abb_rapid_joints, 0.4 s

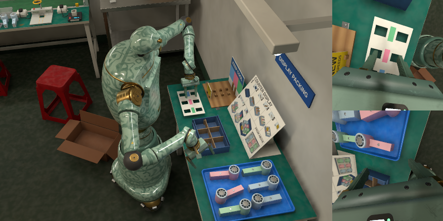R joints 38 67 -43 123 77 -86 -56, 459 -315 123, 42 7 -91, -69 -63 -37, 110. L joints 107 64 -138 139 -139 49 6, 317 207 83, 14 -32 -94, -92 -40 0, 55. Torso joints 331. Base. Camera 497 -1319 1489, -16 69 -71, 98 20 -2
T_ROB_R: MoveAbsJ [37.8,67.1,-43.4,123.0,77.4,-85.5,-56.4], vmax, fine, tool0;
T_ROB_R: g_MoveTo 110.0;
T_ROB_L: MoveAbsJ [106.9,63.7,-138.2,138.7,-139.2,48.8,6.1], vmax, fine, tool0;
T_ROB_L: g_MoveTo 54.5;
Set_torso [330.8];
Set_base [0.0,0.0,0.0];

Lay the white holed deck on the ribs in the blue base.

T_ROB_R: MoveAbsJ [37.9,67.2,-43.4,123.1,77.6,-85.7,-56.3], vmax, fine, tool0;
T_ROB_L: MoveAbsJ [99.6,64.6,-135.0,135.8,-141.4,47.5,2.5], vmax, fine, tool0;
Set_torso [330.0];
